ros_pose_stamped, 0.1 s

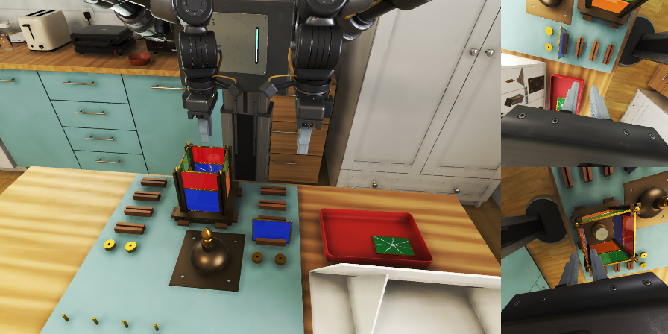R 408 -1 207, 0 0 -100, 100 9 0, 22. L 460 238 244, 0 -1 -100, -100 -9 0, 22. Base. Camera 1005 224 610, -77 -14 -63, -19 98 1
right_pose: {position: {x: 0.4081, y: -0.0009, z: 0.2068}, orientation: {x: 0.676, y: 0.737, z: 0.000, w: 0.003}}
right_gripper: {position: 0.0218}
left_pose: {position: {x: 0.4596, y: 0.2382, z: 0.2436}, orientation: {x: 0.740, y: -0.673, z: 0.003, w: 0.002}}
left_gripper: {position: 0.0218}
base: {forward: 0.0000, left: 0.0000, turn_left: 0.000}

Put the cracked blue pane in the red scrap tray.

right_pose: {position: {x: 0.4075, y: -0.0002, z: 0.2007}, orientation: {x: 0.675, y: 0.738, z: 0.000, w: 0.002}}
left_pose: {position: {x: 0.4597, y: 0.2379, z: 0.2436}, orientation: {x: 0.740, y: -0.673, z: 0.003, w: 0.002}}
